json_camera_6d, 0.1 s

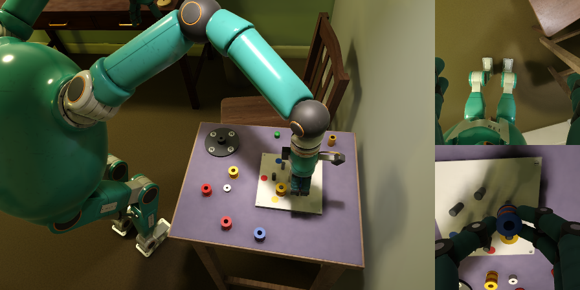R 201 90 761, 13 58 80, -18 81 -56, 18, tips 0 -18 145, 12 17 146, -12 17 147. L -214 -385 1009, 13 58 80, 79 43 -43, 126, tips 0 75 145, 12 -74 147, -12 -74 147. Base. Camera 768, -13 -58 -80
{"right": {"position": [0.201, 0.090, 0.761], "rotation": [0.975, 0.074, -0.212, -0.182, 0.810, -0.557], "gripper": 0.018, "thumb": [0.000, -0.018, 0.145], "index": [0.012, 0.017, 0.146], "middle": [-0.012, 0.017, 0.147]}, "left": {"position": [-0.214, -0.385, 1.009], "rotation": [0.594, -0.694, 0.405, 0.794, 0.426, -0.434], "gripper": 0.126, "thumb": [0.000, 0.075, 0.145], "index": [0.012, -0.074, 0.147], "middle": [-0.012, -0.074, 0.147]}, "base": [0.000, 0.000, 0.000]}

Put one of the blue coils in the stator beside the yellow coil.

{"right": {"position": [0.201, 0.091, 0.762], "rotation": [0.976, 0.080, -0.203, -0.183, 0.807, -0.562], "gripper": 0.003, "thumb": [0.000, -0.006, 0.141], "index": [0.012, 0.008, 0.143], "middle": [-0.012, 0.006, 0.143]}, "left": {"position": [-0.214, -0.385, 1.009], "rotation": [0.594, -0.694, 0.405, 0.794, 0.426, -0.434], "gripper": 0.126, "thumb": [0.000, 0.075, 0.145], "index": [0.012, -0.074, 0.147], "middle": [-0.012, -0.074, 0.147]}, "base": [0.000, 0.000, 0.000]}
